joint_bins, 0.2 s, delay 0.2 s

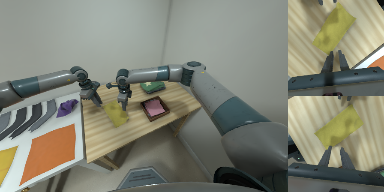R joints 83 10 -95 94 82 -78 8, 565 81 102, 2 11 -99, 97 -22 0, 35. L joints 83 48 -93 99 -92 79 -52, 609 267 102, -2 -10 -99, -97 23 0, 20. Torso joints 734. Base. Camera 136 -7 659, 68 -8 -73, -11 -99 0

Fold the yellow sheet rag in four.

128 126 129 119 132 129 101 84 130 132 123 137 127 120 154 80 127 128 128 128
